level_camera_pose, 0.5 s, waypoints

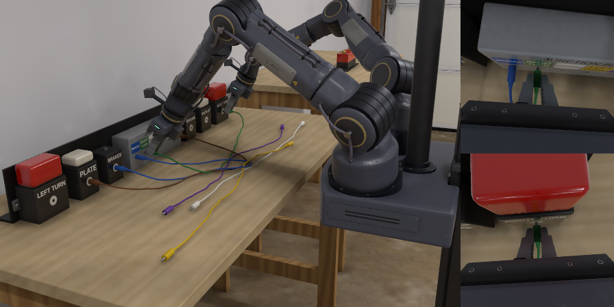R -16 480 1880, -45 86 22, 43 0 90, 11. L -229 481 1434, -50 84 24, 43 0 90, 12. Base. Camera 530, -1 33 95, 100 2 0
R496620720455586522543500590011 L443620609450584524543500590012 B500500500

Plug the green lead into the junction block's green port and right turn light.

R494620721453586522543500590000 L440620610450583524543500590000
